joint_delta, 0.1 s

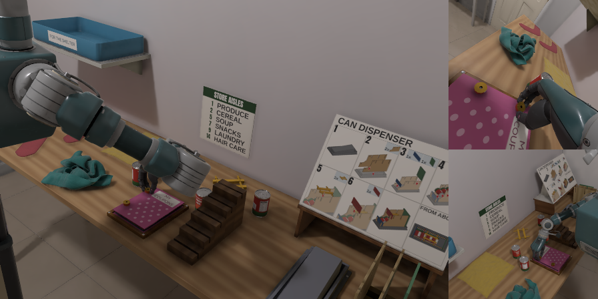R joints 53 35 -89 92 86 -44 -48, 426 16 45, -1 -1 -100, -8 100 -1, 14, tips 14 33 124, 25 64 126, 5 61 125, -10 41 58, -21 40 53. Torso joints 826. Base. Camera -227 -974 861, 63 61 -47, 73 -68 10

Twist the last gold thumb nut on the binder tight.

R471531504570283559816486t504519494i497488496m500490496r500500500l500500499 B500500500
